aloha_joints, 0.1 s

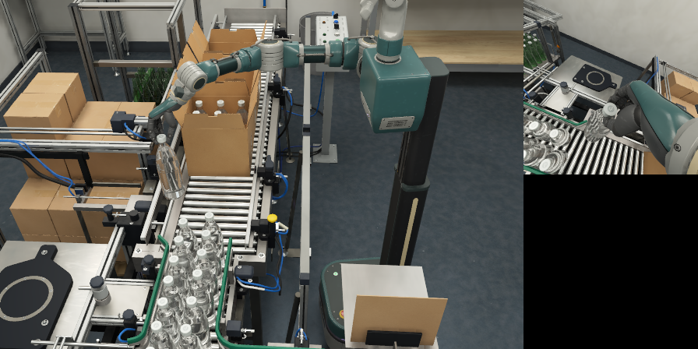R joints 91 7 -79 49 65 -63 60, 766 72 458, 3 34 -94, 99 -15 -3, 17, tips 14 33 123, 20 66 126, 4 63 124, -13 60 121, -28 63 110. Torso joints 833. Base. Camera 522 1422 1436, -3 -76 -65, -100 7 -3
[1.585, 0.123, -1.377, 0.862, 1.134, -1.099, 1.050, 0.17, 0.014, 0.033, 0.123, 0.020, 0.066, 0.126, 0.004, 0.063, 0.124, -0.013, 0.060, 0.121, -0.028, 0.063, 0.110, 0.833, 0.000, 0.000, 0.000]

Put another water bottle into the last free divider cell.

[1.645, 0.170, -1.309, 0.885, 1.204, -1.174, 0.939, 0.02, 0.020, 0.061, 0.110, 0.020, 0.044, 0.118, 0.004, 0.056, 0.121, -0.013, 0.060, 0.121, -0.028, 0.063, 0.110, 0.833, 0.000, 0.000, 0.000]
